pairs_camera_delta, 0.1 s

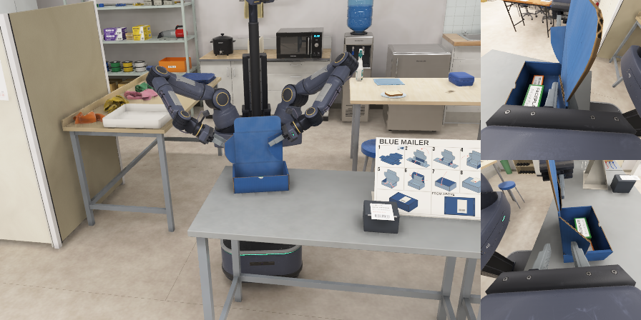R -70 -74 2076, 87 47 18, 0 36 -93, 40. L 141 -79 2070, -84 52 18, -2 -35 94, 11. Base. Camera 912, -5 -92 -39

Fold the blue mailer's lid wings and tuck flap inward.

R: position x=-19 y=+3 z=-5 rotation rx=-0.1 ry=-1.3 rz=+0.8 grip=+14 | L: position x=+2 y=+1 z=+2 rotation rx=+0.2 ry=+2.1 rz=-0.6 grip=-11 | base forward=+0 left=+0 turn_left=+0.0
